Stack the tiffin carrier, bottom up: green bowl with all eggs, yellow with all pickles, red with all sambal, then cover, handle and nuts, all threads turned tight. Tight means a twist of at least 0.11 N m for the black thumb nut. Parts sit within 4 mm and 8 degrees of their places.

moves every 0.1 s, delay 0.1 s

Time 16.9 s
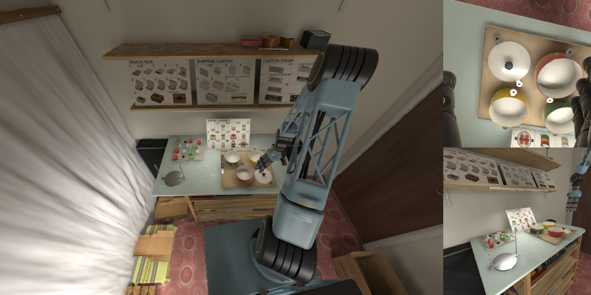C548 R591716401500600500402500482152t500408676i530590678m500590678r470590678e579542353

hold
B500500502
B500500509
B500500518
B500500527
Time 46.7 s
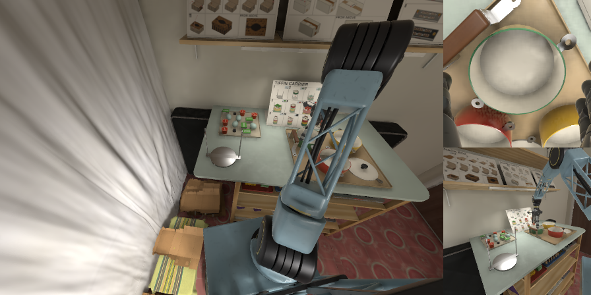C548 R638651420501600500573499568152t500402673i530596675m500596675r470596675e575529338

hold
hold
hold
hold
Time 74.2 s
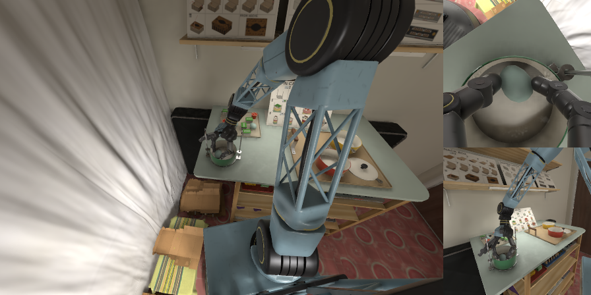C548 R499660382466590474430494571037t500468676i530619661m500528678r470619661e548517322

R500511500
R500508500
hold
hold
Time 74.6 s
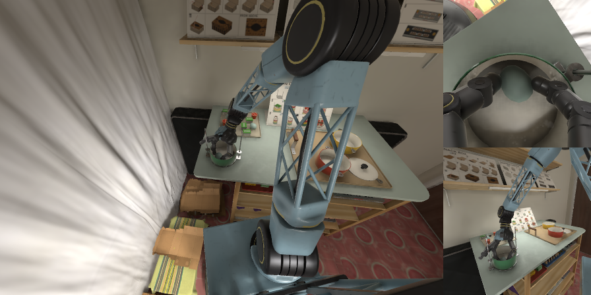C548 R499664382466590474430494571037t500468676i530619661m500528678r470619661e548518324

hold
hold
R500500500t500506499i500501499m500492498r500501499
Rt500502499i500501500m500497499r500501500
Rt500499500i500499500m500501500r500499500
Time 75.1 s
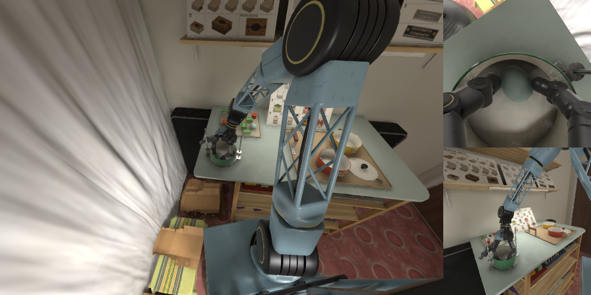C548 R499664382466591474430494571037t500468676i530620660m500528678r470620660e548518324

Ri500499501r500499501
Rt500499500m500501500
Rt500499500m500501500
R500499500t500498500m500501500
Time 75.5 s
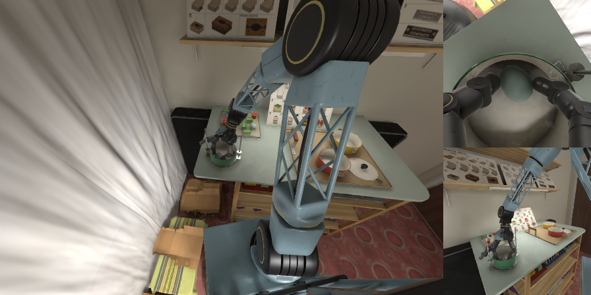C548 R499664382466591474430494571041t500467676i530619661m500530678r470619661e548518324

R500494500
R500488500t500499500
R500483500i500501499r500501499
R500480501500499500500i500503498m500501500r500503498
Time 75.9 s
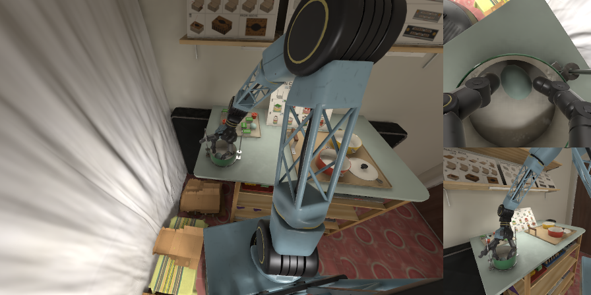C548 R499661382466591474430494571042t500466676i530619661m500531678r470619661e548517322

R500474510501495499500i500504497r500504497
R500470519503491499500i500504497r500504497
R499473530504486498500
R499479535504484498500
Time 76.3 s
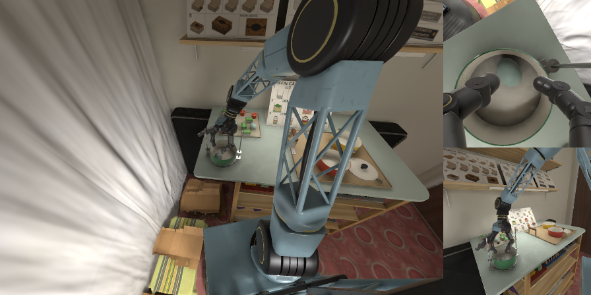C548 R499649389471592474422492562043t500466676i530624657m500532678r470624658e547515319

R499485538504482498500
R500489538505482499500
R501491538505482498500
R501492539504482498500e493514526
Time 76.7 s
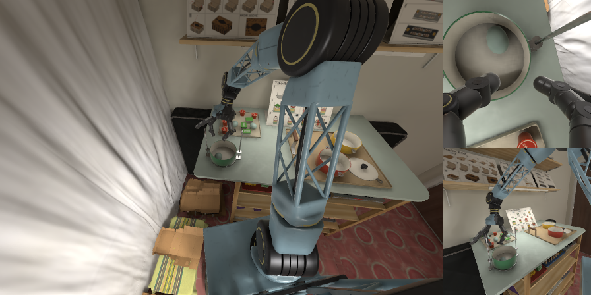C548 R500643405480594474408491539043t500466676i530625657m500532678r470624657e546520329

R501494540503482498500
R501495540503482498500
R503497541503482498500
R504498542502482498500
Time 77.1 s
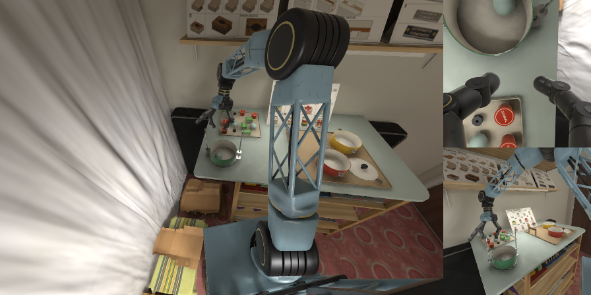C548 R500641420488596473402492516043t500466676i530625657m500532678r470624657e544525337

R505500544502482498500
R507501545502482498500
R509503544501482498500
R510505544501482498500
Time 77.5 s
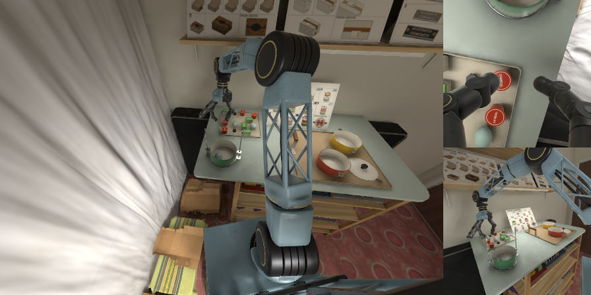C548 R503641438497596473401495490043t500466676i530625657m500532678r470624657e542536351

R511507544500482498500
R512507543500482498500
R512508542500482498500
R512509540500482498500
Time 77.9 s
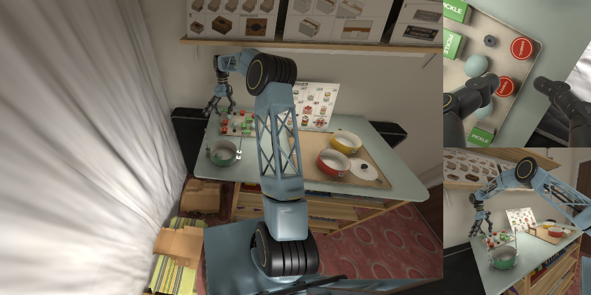C548 R508644458508596473408497461043t500466676i530625657m500532678r470624657e539555369

R512511539499482498500
R512514539498482498500
R512521535498484498500
R510526530498486498500
